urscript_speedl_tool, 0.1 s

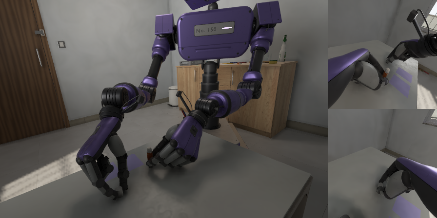R -181 395 424, 33 91 -24, -61 1 -79, 3, tips 25 61 217, 30 102 219, 12 79 109, -17 75 98, -39 73 89. L -75 385 562, -79 62 4, 5 0 100, 4, tips 27 -60 217, 28 -102 219, 12 -79 110, -17 -75 98, -39 -73 89. Camera 423, -2 30 95, 100 7 0

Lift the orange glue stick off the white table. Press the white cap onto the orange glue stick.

speedl(in_tool([0.047, -0.025, -0.101, 0.04, 0.00, -0.08]), a=5) # right
rq_move(255) # right
set_thumb([0.000, 0.000, 0.000]) # right
set_index([0.000, 0.000, 0.000]) # right
set_middle([0.000, 0.000, 0.000]) # right
set_ring([0.000, 0.000, 0.000]) # right
set_little([0.000, 0.000, 0.000]) # right
speedl(in_tool([0.021, -0.002, -0.042, -0.07, 0.00, 0.04]), a=5) # left
rq_move(255) # left
set_thumb([0.000, 0.000, 0.000]) # left
set_index([0.000, 0.000, 0.000]) # left
set_middle([0.000, 0.000, 0.000]) # left
set_ring([0.000, 0.000, 0.000]) # left
set_little([0.000, 0.000, 0.000]) # left
